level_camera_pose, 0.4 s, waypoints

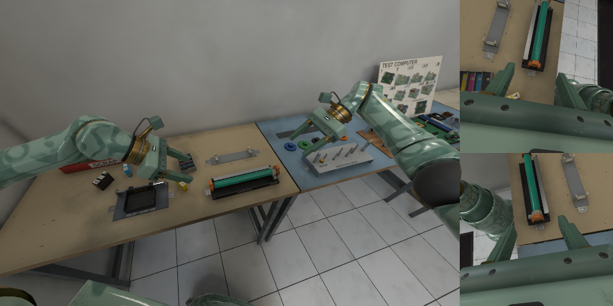R 231 358 385, -69 70 -19, -27 0 96, 70. L -125 357 283, 68 71 18, 27 -1 -96, 70. Base. Head 12 46. Camera 509, 0 72 69, 100 0 0
R558590346431570481473500596070 L469589321568571518527499404070 B500500500 E500500

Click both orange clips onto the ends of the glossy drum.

done
